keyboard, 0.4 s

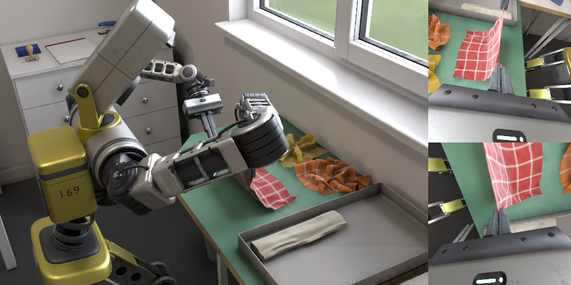R 57 735 1096, -5 99 13, 90 -1 43, 2. L -42 736 1304, 28 63 -73, -94 0 -35, 2. Base. Camera 875, -3 50 86, 100 5 0

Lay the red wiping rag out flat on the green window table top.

R> a30 f36 s15 x2 L> a31 f36 s15 x2
